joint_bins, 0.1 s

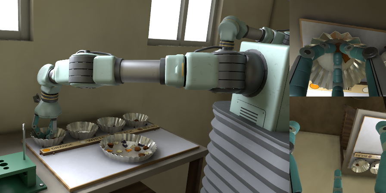R joints 103 23 -84 104 -117 121 132, 448 -64 259, 0 0 -100, 0 100 0, 142, tips 0 -82 147, 71 41 147, -71 41 147. L joints 78 67 -94 55 -109 77 -63, 507 640 32, 16 7 -99, 86 -50 10, 9, tips 0 13 145, 11 -6 145, -10 -6 145. Torso joints 347. Base. Camera -560 646 468, 91 -33 -24, -32 -94 9

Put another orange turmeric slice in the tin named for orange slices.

128 128 128 128 128 128 128 255 128 128 128 128 128 128 128 128 128 130 129 128 130 127 130 128 31 128 130 129 130 126 130 126 126 130 128 128 128 128
